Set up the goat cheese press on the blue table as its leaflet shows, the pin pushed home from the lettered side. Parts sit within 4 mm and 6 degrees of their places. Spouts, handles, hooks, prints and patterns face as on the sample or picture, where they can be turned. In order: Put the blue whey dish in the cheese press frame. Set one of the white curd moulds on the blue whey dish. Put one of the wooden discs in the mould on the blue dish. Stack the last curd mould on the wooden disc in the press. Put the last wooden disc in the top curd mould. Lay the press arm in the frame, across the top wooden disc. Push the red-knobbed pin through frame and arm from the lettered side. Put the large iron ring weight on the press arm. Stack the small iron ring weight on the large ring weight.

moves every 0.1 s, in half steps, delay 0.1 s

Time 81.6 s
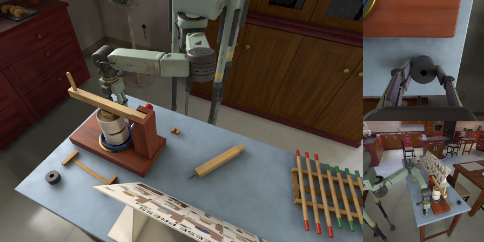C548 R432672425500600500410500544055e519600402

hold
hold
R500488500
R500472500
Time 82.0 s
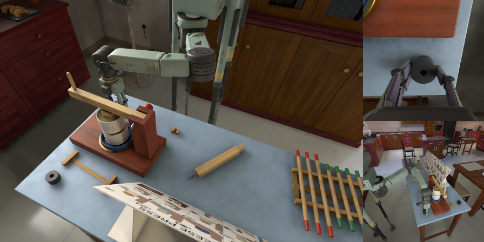C548 R432672425500600500410500544055e519600402

R500448500
R502426499
R501406496
R500394492
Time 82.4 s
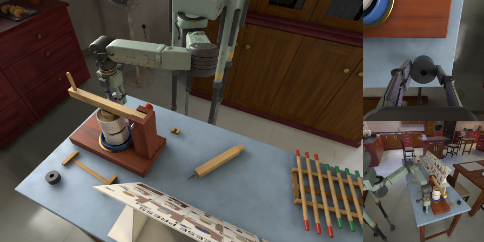C548 R433660425500600500410500544055e520596403

R500386485
R501388481
R499386477
R499384475
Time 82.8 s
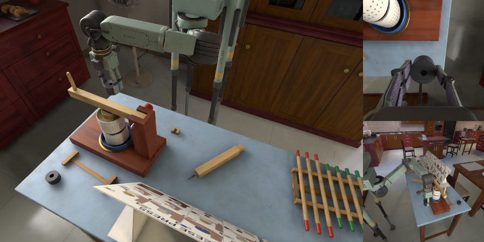C548 R433637422500600500410500544055e521587406

R499384475e494454523
R501388477e492454523
R501388477e488458522
R499390477e482460522
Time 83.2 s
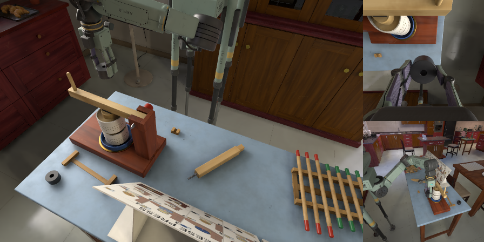C548 R433613416500600500410500544055e520578410

R500400479e480462523
R501416481e481470520
R500436487e484478515
R500458492e489486512
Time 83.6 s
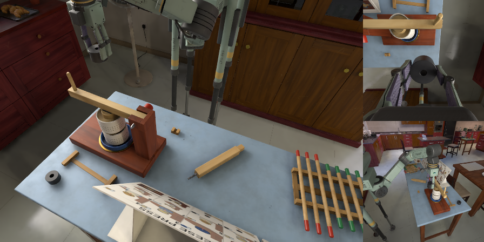C548 R433594412500600500410500544055e516570415

R499480496
hold
hold
hold
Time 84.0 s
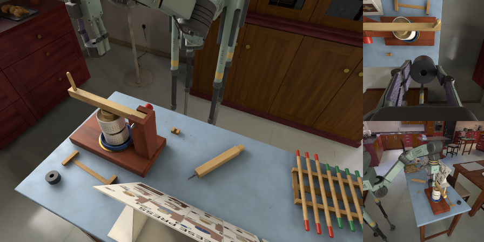C548 R432590411500600500410500544055e514568416

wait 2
B504499500
B515495500
B531490500
B544485500
